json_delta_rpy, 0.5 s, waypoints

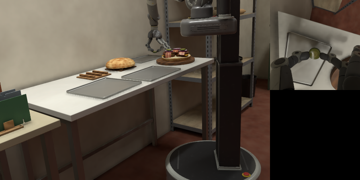R 387 -593 900, 1 -1 -100, -94 33 -1, 29, tips 0 -28 159, 30 122 159, 0 24 160, -30 121 160. Base. Camera 135 1706 1252, 18 -94 -28, -98 -17 -8

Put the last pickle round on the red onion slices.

{"arm": {"position": {"x": -39.1, "y": 34.6, "z": 95.7}, "rotation": {"roll": 0.0, "pitch": 0.0, "yaw": 11.4}, "grip": 0.16, "thumb": {"thumb_x": 0.0, "thumb_y": 2.0, "thumb_z": -1.0}, "index": {"index_x": 0.0, "index_y": 0.2, "index_z": -0.3}, "middle": {"middle_x": 0.0, "middle_y": -2.1, "middle_z": -0.9}, "ring": {"ring_x": 0.0, "ring_y": -0.7, "ring_z": 0.6}}}
